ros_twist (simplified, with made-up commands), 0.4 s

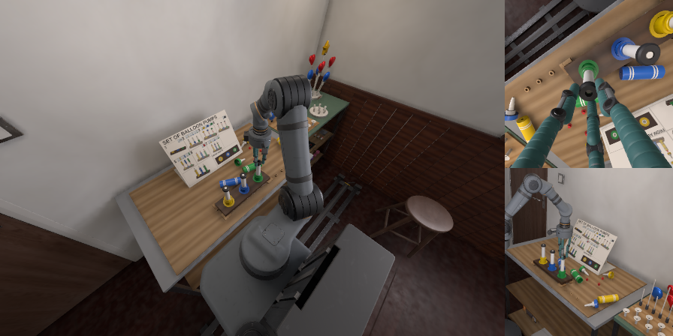R 385 -313 192, 1 0 -100, -18 98 0, 33. Base. Camera -5 115 849, 45 -44 -78, -70 -71 0

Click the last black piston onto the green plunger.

twist: {linear: {x: 0.000, y: -0.001, z: -0.053}, angular: {x: 0.00, y: 0.00, z: 0.00}}
gripper: {position: 0.000}
cmd_vel: {linear: {x: 0.000, y: 0.000}, angular: {z: 0.000}}
